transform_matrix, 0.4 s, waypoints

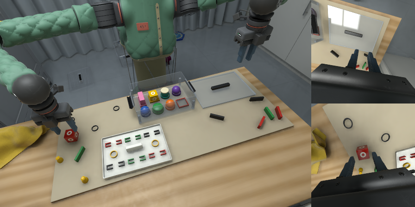R 703 -429 74, 0 0 -100, 4 100 0, 52. L 613 299 183, 0 0 -100, -8 100 0, 28. Camera 1120 -127 587, -66 7 -74, 19 98 -8
right matrix: -0.999 0.036 -0.002 0.703 0.036 0.999 -0.003 -0.429 0.002 -0.003 -1.000 0.074; gripper: 0.052
left matrix: -0.997 -0.080 0.003 0.613 -0.080 0.997 -0.004 0.299 -0.002 -0.004 -1.000 0.183; gripper: 0.028

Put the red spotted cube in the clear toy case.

right matrix: -0.999 0.044 -0.002 0.703 0.044 0.999 -0.002 -0.429 0.002 -0.002 -1.000 0.037
